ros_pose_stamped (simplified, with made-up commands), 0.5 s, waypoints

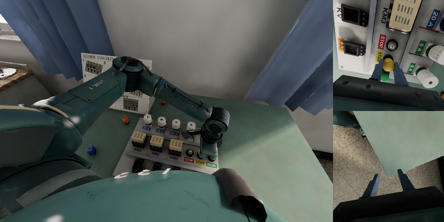R 300 -449 170, 0 1 -100, 100 0 0, 50. L 372 -7 56, 0 0 -100, 98 21 0, 28. Base. Head 25 47. Camera 102 34 549, 62 29 -73, 42 -91 0
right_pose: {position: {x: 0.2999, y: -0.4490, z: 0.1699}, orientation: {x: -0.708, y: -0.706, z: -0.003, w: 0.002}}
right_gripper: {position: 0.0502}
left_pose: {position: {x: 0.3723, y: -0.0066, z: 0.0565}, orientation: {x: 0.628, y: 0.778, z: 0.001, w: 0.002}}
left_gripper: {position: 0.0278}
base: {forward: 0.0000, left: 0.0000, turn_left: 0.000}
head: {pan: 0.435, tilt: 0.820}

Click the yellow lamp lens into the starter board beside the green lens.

left_pose: {position: {x: 0.3729, y: -0.0064, z: 0.0424}, orientation: {x: 0.628, y: 0.778, z: 0.001, w: 0.002}}
left_gripper: {position: 0.0009}
base: {forward: 0.0000, left: 0.0001, turn_left: 0.000}
